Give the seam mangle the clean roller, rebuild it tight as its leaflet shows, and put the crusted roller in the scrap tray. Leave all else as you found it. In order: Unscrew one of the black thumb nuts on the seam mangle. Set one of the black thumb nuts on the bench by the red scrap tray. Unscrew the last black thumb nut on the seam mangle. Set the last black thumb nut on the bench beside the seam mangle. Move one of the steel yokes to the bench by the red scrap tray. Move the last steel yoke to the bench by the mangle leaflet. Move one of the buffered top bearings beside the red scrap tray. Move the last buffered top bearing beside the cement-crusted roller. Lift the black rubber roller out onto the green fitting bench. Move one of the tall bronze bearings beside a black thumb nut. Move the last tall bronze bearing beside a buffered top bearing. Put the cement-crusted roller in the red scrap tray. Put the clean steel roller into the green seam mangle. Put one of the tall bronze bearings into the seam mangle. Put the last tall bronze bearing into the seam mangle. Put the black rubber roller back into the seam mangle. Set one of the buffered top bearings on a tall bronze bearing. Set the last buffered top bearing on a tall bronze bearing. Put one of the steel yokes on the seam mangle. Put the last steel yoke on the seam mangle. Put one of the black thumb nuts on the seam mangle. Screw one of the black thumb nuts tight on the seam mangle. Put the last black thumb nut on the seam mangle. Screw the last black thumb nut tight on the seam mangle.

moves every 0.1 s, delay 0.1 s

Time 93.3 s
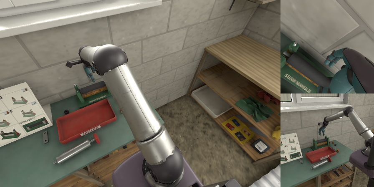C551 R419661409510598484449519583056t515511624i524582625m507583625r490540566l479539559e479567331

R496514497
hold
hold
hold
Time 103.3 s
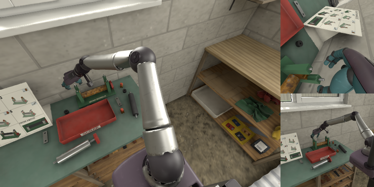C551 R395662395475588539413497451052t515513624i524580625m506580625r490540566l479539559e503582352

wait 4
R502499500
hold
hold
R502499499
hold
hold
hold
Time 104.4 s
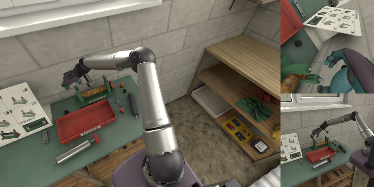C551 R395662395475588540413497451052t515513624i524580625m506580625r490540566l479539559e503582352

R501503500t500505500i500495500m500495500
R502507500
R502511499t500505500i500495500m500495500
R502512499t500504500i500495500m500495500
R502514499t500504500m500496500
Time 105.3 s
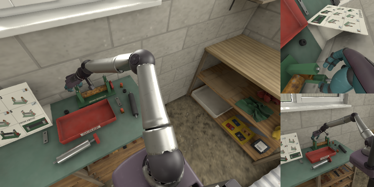C551 R396670395475588540413497451034t515522624i524571625m506571625r490540566l479539559e503586354

R501531499t500499501i500501501m500501501l500500501
R501525499
R501519499r500500501l500500501
R501511500i500501500m500501500
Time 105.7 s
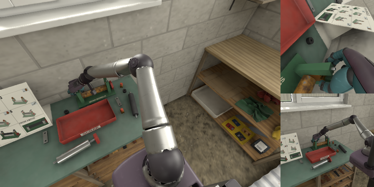C551 R396680395475588540413497451032t515524624i524571626m506571625r490540566l479539560e502593356

hold
hold
hold
hold
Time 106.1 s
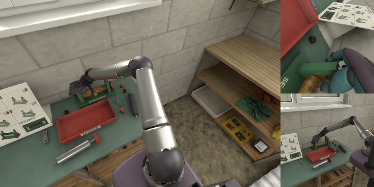C551 R396683395475588540413497451034t515522625i524572626m506572625r490540566l479539560e502595357

Rt500507500i500488500m500488500
hold
Ri500493500m500494500
Rt500506499i500498499m500499499
R502499499t500501499i500497499m500498499
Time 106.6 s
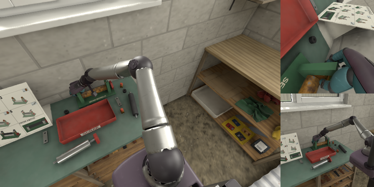C551 R396683395475588540413497451019t515529625i524562626m506562626r490540566l479539560e502595357

Rt501507498i499493498m500494498r500500499l500500499
Rt501513496i498490497m500491497r500500497l501500497
Rt502518494i498488496m499490496
Rr500500497
R502498500r500500497l501500497
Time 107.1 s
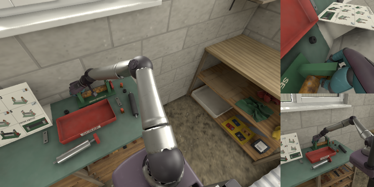C551 R396683395475588540413497451015t515531624i524561625m506561625r490540564l479539557e502595357

R502492500
R502483500r500500497
R502471500m500491496r500500497l500500498
R502462500
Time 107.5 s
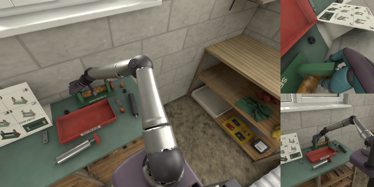C551 R396681395475588540413497451015t515531624i524561625m506561625r490540560l479539555e502594357

R502456500r500501497l500501498
R502454500e501472488
R500454499
R498455498t501517495r499501499l500501499
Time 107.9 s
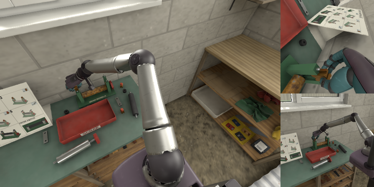C551 R396667395474588540413497451015t516531624i524561625m506561625r490541558l479540552e503586354

R489468493
R478491486
R467518480i498490497r500501499l500501499
R462539478500501500500
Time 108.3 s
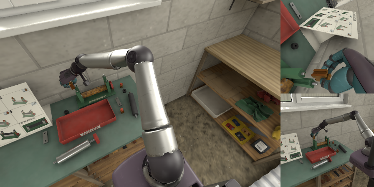C551 R391659392475588540413497451015t515530624i524560625m506560625r490542557l478541552e500580350

R460552477
R460556476
R463555477
R468551480
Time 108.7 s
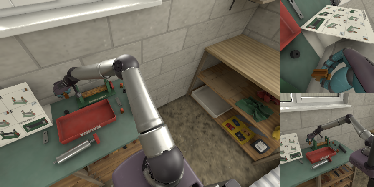C551 R377676385475588539413497452015t515530624i524560626m506560625r490542556l478542551e488589350

R477544485
R487537491
R495529495
R499522498
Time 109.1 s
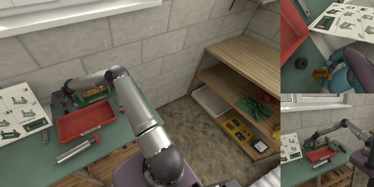C551 R370691380475588540413497452015t515530624i524560626m506560625r490542556l478542551e479601349

R500513499
R501507499
hold
hold
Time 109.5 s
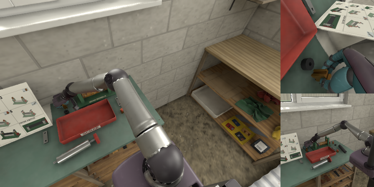C551 R369696380475588540413497452015t515530624i524560626m506560625r490542556l478542551e477606350

hold
Rt500509498i499495499m500496499
Rt501500500i500499500m500499500
Rt500498500i500502500m500502500
R501498500500499500500t500496500i500504500m500504500
R501489500500500500500t500494500i500509500m500508500r500499502l500499501
R501478500i500508500r500497503l501497503
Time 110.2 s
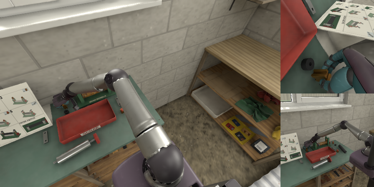C551 R369696380475588540413497451020t515528624i524562626m506563625r490542556l478542551e477606350

R501465499t500499500i500504500m500504500r500499506l501498505
R502457499r500499504l500499503
R504453500r500500503l500500502
R507453503r500500502l500500502
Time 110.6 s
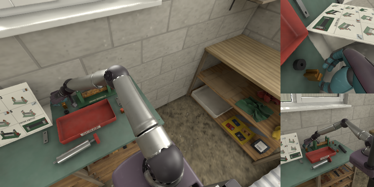C551 R369687380475588540413497451030t515524624i524569626m506569625r490540561l479539555e478599349

R514455507r500500502
R524459512r500500502
R539467520500501499500r500500502l500500502
R551476526501501498500r500500502
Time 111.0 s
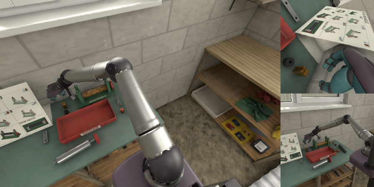C551 R373672382475588540413497452029t515525624i524569626m506569625r490540564l478539557e483589348

R559484531r500500502
R563488533l501500501
R564490534500500498500
R565491534501501498500e544492506
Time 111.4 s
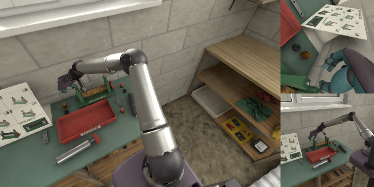C551 R391665392477588541412499452029t515525624i524569626m506569625r490540566l478539559e498582351

R565491534501501498500e542492503
R564491534501501498500
R564491534
R564491534501500498500
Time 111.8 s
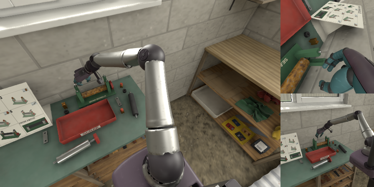C551 R412663404479588542412501453029t515525624i524569626m506569625r490540566l479539559e513579352

R561491532501501498500
R556493529
R541500521
R527507514500500499500
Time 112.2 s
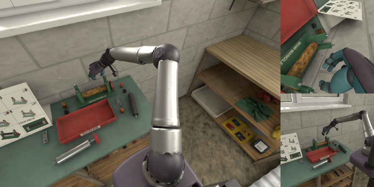C551 R432660415481588544411504454029t515525624i524569626m506569625r490540566l479539559e525579352

R513508506
hold
hold
hold
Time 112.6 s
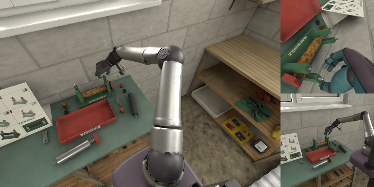C551 R439662419481588543411504454029t515525624i524569626m506569625r490540566l479539559e529581353

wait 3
R500499499
hold
hold
R500509499t500503499i500496499m500498499
R499520499500501500500t501509498i499494498m500495498r500500498l500500499
R499531498t500504499i499497499m500498499r500500499l500500501
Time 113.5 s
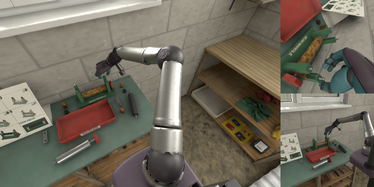C551 R439663419482588543411504454026t515526624i524567625m506568625r490540566l479539559e529582353

R500536498t501508498i499496499m500497499r500501498l500500499
R500538498t501512497i499494499m500495499r500500497l500500497
R501536499t501513496i500493498m500494498r500500497l501500497
R500530499t499492502i501505501m500502501r500500502l500500502
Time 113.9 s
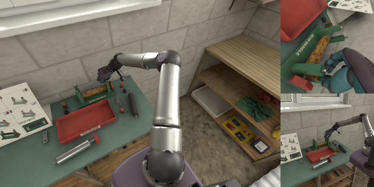C551 R439676419482588543411504455009t516538621i523560624m506563623r490540563l479539557e528588356

R501522499i501507502m500505502r500500502l500500502
Rt499484504i501508502r500500502
R502508500t501488503r500500501l500500501
Rt502487503
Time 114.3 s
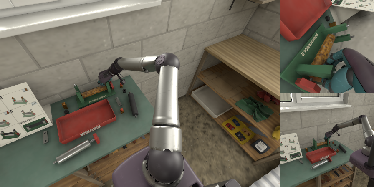C551 R438681419482588544411504455017t513534622i524566625m506566625r490540565l479539559e528592359

Rt503487503r500500501
Rt504486504
Rt505485504
Rt503496503i500496500m500496500
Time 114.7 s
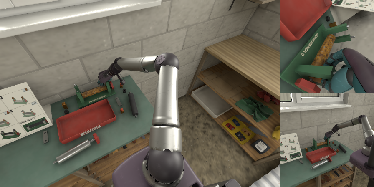C551 R438681419482588544411505455019t512532623i524567625m506566625r490540566l478539560e527592359

Rt503499502
Rt503500501m500496500
Rt502499501i500496500m500496500
Rt503498501i500499500m500499500
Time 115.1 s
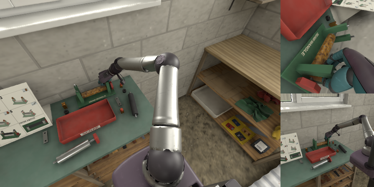C551 R438681419482588544411505455011t513536622i524563625m506562625r490540566l478539560e527592359

Rt503504499i499496499m500496498r500500498l501500498
Rt504510497i499494498m500493497r500500497
Rt504512497i499493498l501500497
Rt504512497r500500497l501500497
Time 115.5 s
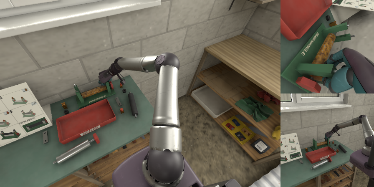C551 R438681419482588544411505455008t513538622i524561625m507560624r490540563l479539558e527592359

Ri499493498m499493498r500500497
R500501501t504512496m499493497r500500497l500500498
R500491500t504513496i499492498r500500497l500500498
R500479501m500493497l500500498
R500466500r500501497l500501498
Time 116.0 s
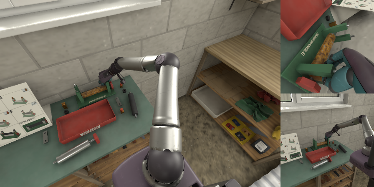C551 R439681419482588544411505455006t514538622i524560625m506558624r491540560l479539555e528592358

R501455498t502508498i498492497m500495499l500501498
R501453497t500486505i501505502m500505503r500500505l500499504
R500454498t500487504i501505502l500499505
R500455500t500489503m500505502
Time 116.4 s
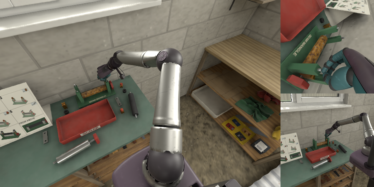C551 R439668419482588544411504454000t515544621i523555624m506555623r491540558l479540553e529584355

R502457501
R503469502r500500502l500500502
hold
Rr499500502
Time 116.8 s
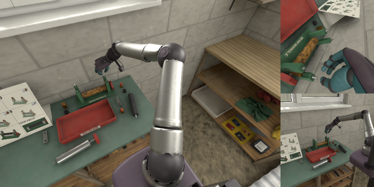C551 R439654419482588544411504455011t515533624i524560626m506560625r491540564l479539558e529577351

hold
hold
R500510498t500494500i500507500m500507500
R500521498
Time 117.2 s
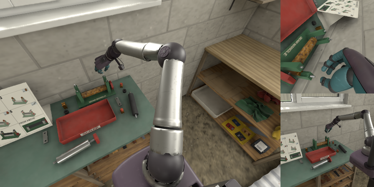C551 R439653419482588544411504455012t515533624i524560626m506560625r490540566l478539559e529577351

R500533498
R499539498
R499542498
R500543497
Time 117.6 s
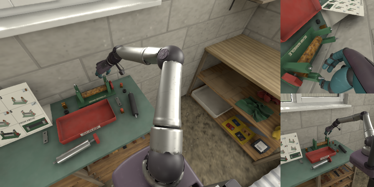C551 R439664419482588543411504455024t515528624i524566626m506567625r490540566l478539559e529582353

R500542498
R501539498
R500532499
R501523499
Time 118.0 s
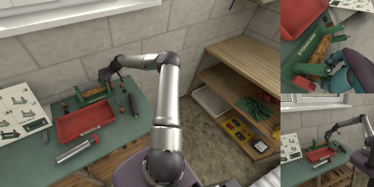C551 R439678419482588543411504455024t515527624i524567626m506567625r490540566l478539559e528589357

R501513499
R501506499
hold
hold
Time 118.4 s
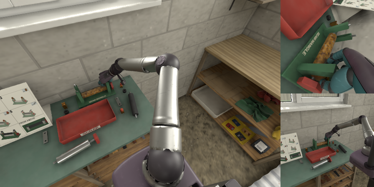C551 R439683419482588544411504455023t514529624i524567626m506567625r490540566l478539559e528593358

hold
Rt501498501
Rt501499500i500494500m500495500
hold
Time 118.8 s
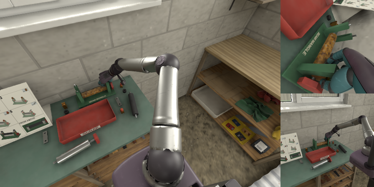C551 R439683419482588544411504455023t514529624i524566626m506566625r490540566l478539559e528593358

Rt501499500i500494500m500495500
Rt501503500i499498499m500500499
Rt502510498i499496498m500497498r500501498l501501499
Rt502517495i499493497m500494497r500500497l501500497
Rt502512497i499494498m500495498l501501497
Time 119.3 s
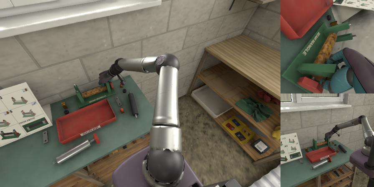C551 R439683419482588544411504455017t514530624i524562625m506563625r490540565l479539559e528593358

R500498499i499493498r500500497
R500493499m499495498r500500497l501500498
R500484499t501511497l500500498
R500474499r500501497l500500498
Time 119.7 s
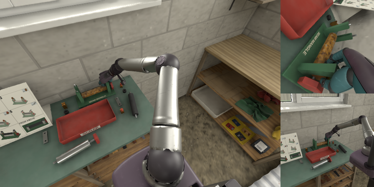C551 R439683419482588543411504455016t515531624i524562625m506562625r490540561l479540556e528593358

R500465499t501513496m500494498r500501497l500500498
R500460499t501515496i499492498m500493498l500501498
R500458499t501517495i498491497m500492497r500501498l500501498
R500457499r500501498
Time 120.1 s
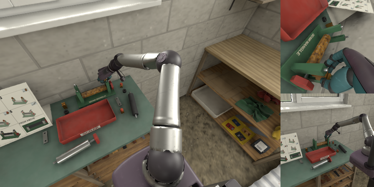C551 R439673419482588544411504455016t515532624i524562625m506562625r490541558l478540553e529587356

R501457499i498489497m500491497l500501498
R502458500i499490497r500501499
R503458501
R507467506500503500500
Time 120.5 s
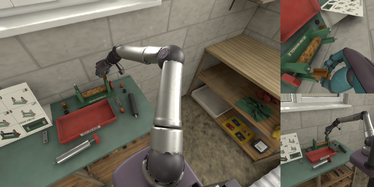C551 R439659419482588544411504455015t514532624i524561626m507562625r490542556l478541551e529580352

R513484513500508500500
R521508521500514500500
R525530527500517500500
R528545529500518500500
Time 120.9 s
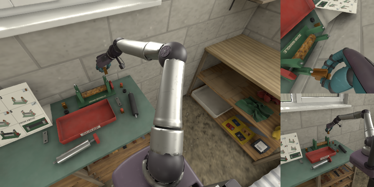C551 R442652423485588545408504461015t514532624i524561626m507562625r490542556l478542551e529576350

R529553530501518500500
R529555530501518500500
R529556530501518500500
R528554529501518500500
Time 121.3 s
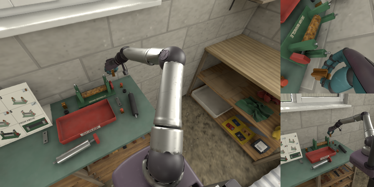C551 R452669433495588547402504482015t514532624i524561626m507562625r490542556l478542551e530584354

R526551527500517500500
R522544522500514500500
R515537514500509500500
R508528507501505500500
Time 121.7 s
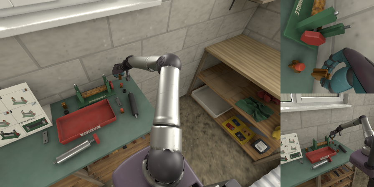C551 R461687443504588546400504501015t514532624i524561626m507562625r490542556l478542551e530594358

R503520502
R501512500
hold
R500501499
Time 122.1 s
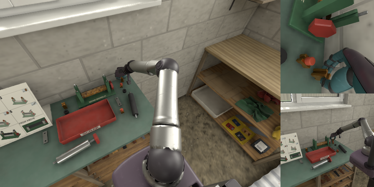C551 R463695445506588547400504506015t514532624i524561626m507562625r490542556l478542551e529600360

hold
Rt502518494r500501500
hold
R500500499t501514496i499493498m499494497
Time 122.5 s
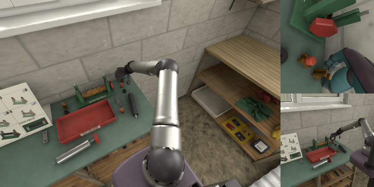C551 R463696445506588547400504506015t514532624i524561625m507562625r490542556l478542551e529601360

Rt500505499i500498499m500498499
Rt500499500i500501500m500501500r500499500
R500500499500499500500t500497500i500503500m500503500
R500498499t500495500i500505500m500505500
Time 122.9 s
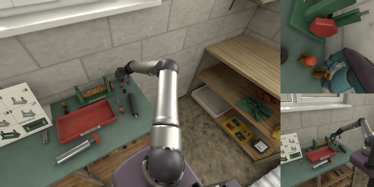C551 R463696445506588547400504506017t514530624i524562625m507562625r490543556l478542551e529601360

R500489499t500484500i500517500m500517500r500499502l500499503
R501477499500501500500t501481500i500518500m500518500r500498506
R501465499t501487500r500500505l501498506
R500457499m499505500r500499503l501499503
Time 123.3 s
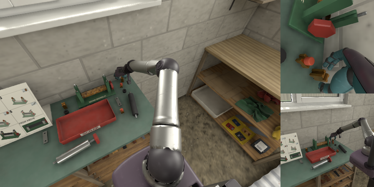C551 R463693445506588547400504505045t514517625i524577626m507577625r490541559l478541553e529599360

R498453497r500500502
R495452495500501500500r500500502l500500502
R489455490497505499500t500501500r500500502
R482460485494511498500r500500502
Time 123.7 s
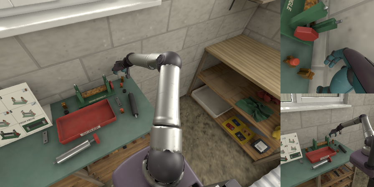C551 R463679445506588547400504506056t515511624i524582626m506582625r490541563l479540556e529589356

R470467477489521497500r500500502l500500502
R459473470484531497500
R451477464481538497500r500500502
R447479461480541497500
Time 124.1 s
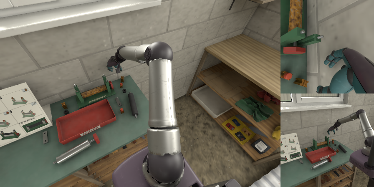C551 R454668438517592534404508525055t515512624i524582626m506582625r490541565l478539559e513575349

R446481459481542499500
R446483459481541502500
R449486460481541504500
R454490463482538505500
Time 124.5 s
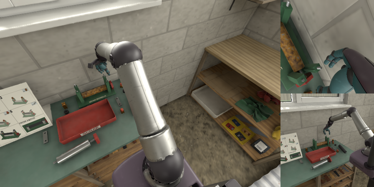C551 R437662423526596501425520563055t515512624i524582626m506582625r490541566l478539559e488570338

R465502470486530504500
R475513479491520503500
R487521488495511502500
R495522494
